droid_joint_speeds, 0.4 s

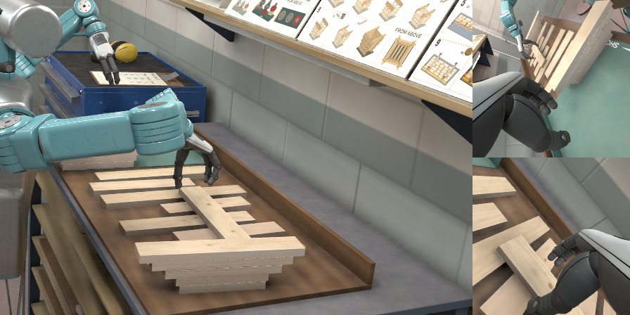R joints 125 44 -106 120 69 -67 71, 529 -138 97, 0 0 -100, 98 20 0, 68, tips 15 5 124, 21 88 125, 4 89 125. L joints 83 72 -28 82 113 -106 -77, 478 444 215, 34 0 -94, 0 100 0, 40, tips 15 -19 124, 21 -74 125, 4 -75 125. Torso joints 202. Base. Camera -123 -1660 696, 42 85 -31, 90 -42 10

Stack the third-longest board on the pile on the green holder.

[-0.03, 0.19, -0.04, -0.11, -0.07, -0.17, 0.15, 0.29, 0.000, 0.000, 0.000, 0.000, 0.000, 0.000, 0.000, 0.000, 0.000, 0.00, 0.00, 0.00, 0.00, 0.00, 0.00, 0.00, 0.58, 0.000, 0.000, 0.000, 0.000, 0.000, 0.000, 0.000, 0.000, 0.000, 0.000, 0.000, 0.000, 0.000]
